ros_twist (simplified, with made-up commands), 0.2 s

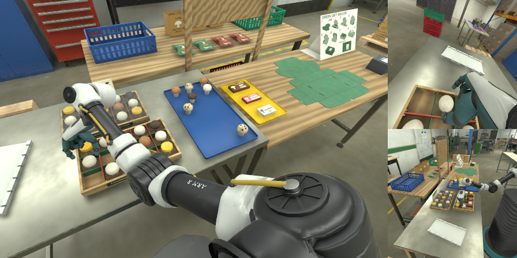R 590 -48 932, -22 13 -97, 51 86 0, 41, tips 16 8 124, 15 86 125, 7 44 72, -10 39 62, -22 41 55. Base. Head -43 46. Camera 63 -57 1471, 49 -47 -73, -68 -73 2

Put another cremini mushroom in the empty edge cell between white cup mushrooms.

twist: {linear: {x: -0.002, y: 0.001, z: 0.008}, angular: {x: 0.00, y: 0.00, z: 0.00}}
gripper: {position: 0.041}
thumb: {thumb_x: 0.000, thumb_y: 0.000, thumb_z: 0.000}
index: {index_x: 0.000, index_y: 0.000, index_z: 0.000}
middle: {middle_x: 0.000, middle_y: -0.001, middle_z: 0.006}
ring: {ring_x: 0.000, ring_y: 0.000, ring_z: 0.000}
little: {little_x: 0.004, little_y: -0.010, little_z: 0.010}
cmd_vel: {linear: {x: 0.000, y: 0.000}, angular: {z: 0.00}}
head: {pan: 0.00, tilt: 0.00}
